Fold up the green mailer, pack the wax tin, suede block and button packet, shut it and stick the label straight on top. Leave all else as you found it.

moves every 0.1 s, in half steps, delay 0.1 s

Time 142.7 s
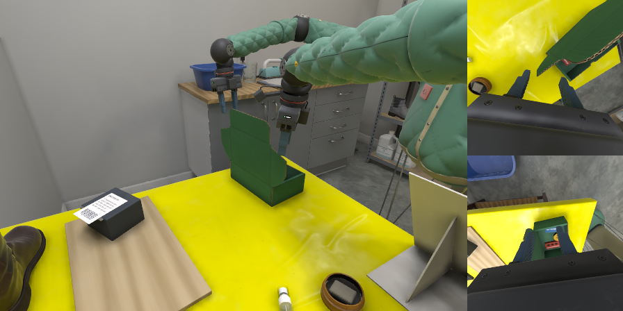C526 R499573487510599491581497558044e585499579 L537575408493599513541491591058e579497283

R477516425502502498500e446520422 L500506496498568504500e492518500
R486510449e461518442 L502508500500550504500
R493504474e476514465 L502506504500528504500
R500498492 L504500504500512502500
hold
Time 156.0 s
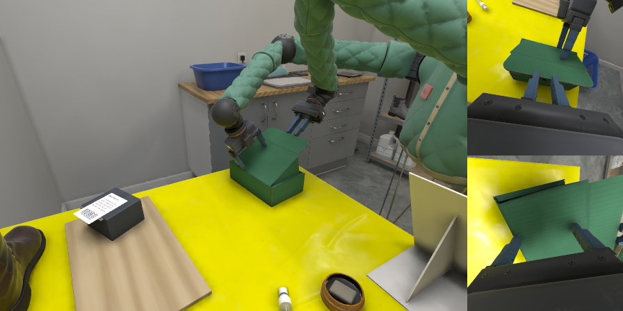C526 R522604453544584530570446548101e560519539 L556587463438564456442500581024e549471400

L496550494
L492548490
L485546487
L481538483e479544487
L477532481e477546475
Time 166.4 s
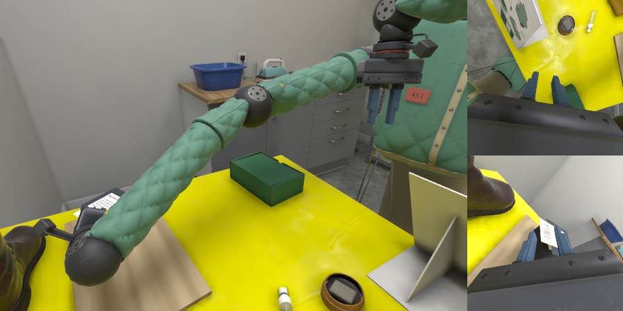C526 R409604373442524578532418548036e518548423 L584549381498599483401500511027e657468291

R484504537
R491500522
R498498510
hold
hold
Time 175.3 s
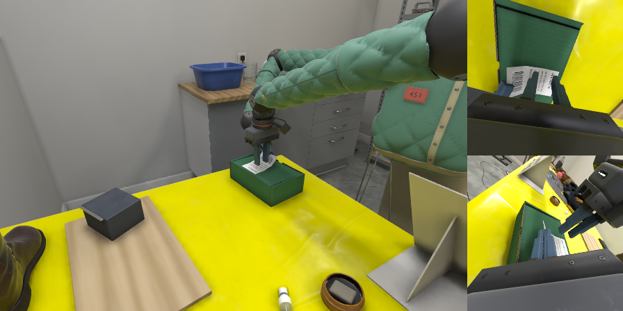C526 R537604458528527408445426461000e567537615 L525605444500600500418500442027e586504343

L491526516
L500524504
L502520498
L502514498
hold
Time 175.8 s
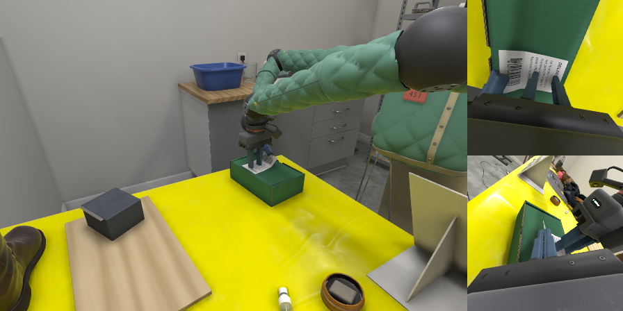C526 R537605458528528408445426461000e567537614 L522611450500600500418500442027e583509349

hold
R504490500498500500514 L502510500
R504486500
hold
R502492502
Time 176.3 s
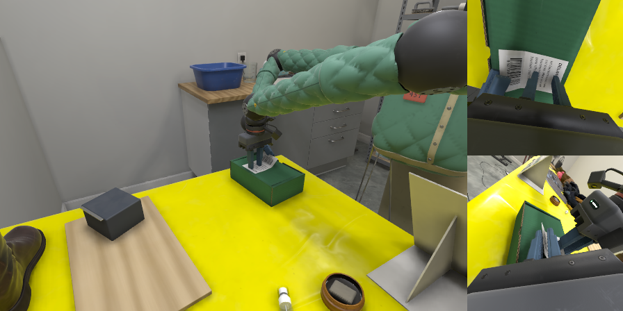C526 R537604458528527408445426461014e567537614 L522612450500600500418500442026e583510349

L502508498
R500496504
R495492518
R490486539 L502506500
R481476563 L502494500
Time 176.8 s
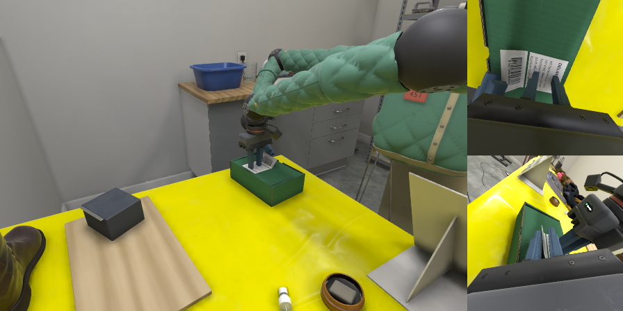C526 R537603460528527408445426462014e569537616 L522612450499600500418499442026e583510349

R474466581 L506482502
R466456594 L529474519e498486510
R463448600e575502529 L554474536e497482516
R460444596e571524523 L562488541e493490522
R462446584e553528516 L556506536e489504525
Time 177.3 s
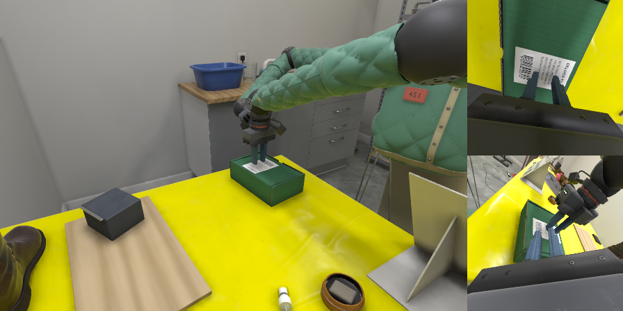C526 R529594482528527408445426462014e590535624 L527608453499600500418499442027e583506350

R469458559e532528509 L533516523
R480472539e520536503 L512518507
R491486516e504522500 L502516498
Re492510496 L502510498
L502488500
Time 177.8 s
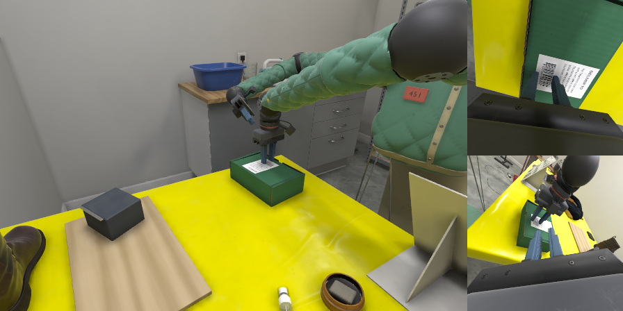C526 R521585497528527408445426462014e601543627 L534612458500600500418500442027e582506352

L504468496
L511444479
L518428459e524464463
L524414445e534454452
L525410443e538456450
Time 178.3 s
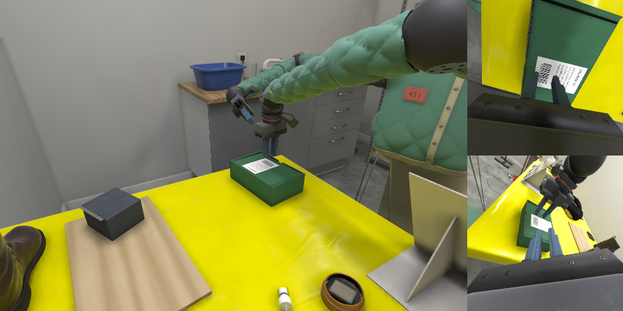C526 R521585497528527408445426462014e601543627 L536603454499600500418499442027e586501347

L520430455e530466463
L513454471
L507478486
hold
hold
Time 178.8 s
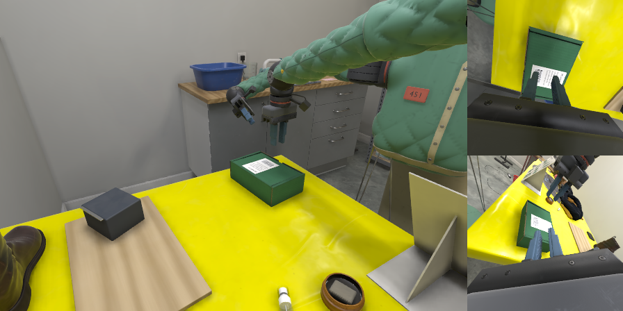C526 R521585497528527408445426462014e601543627 L540587444499600500418500442027e594491337

hold
hold
hold
hold
hold
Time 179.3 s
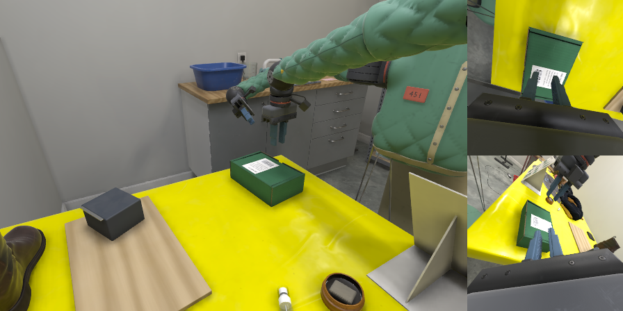C526 R521585497528527408445426462014e601543627 L540587444500600500418500442027e594491337

hold
hold
hold
hold
hold
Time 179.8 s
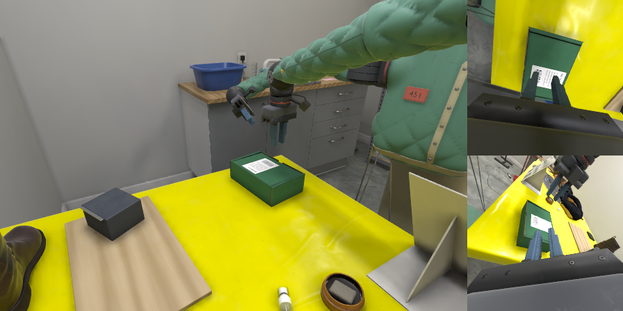C526 R521585497528527408445426462014e601543627 L540587444500600500418500442027e594491337

done
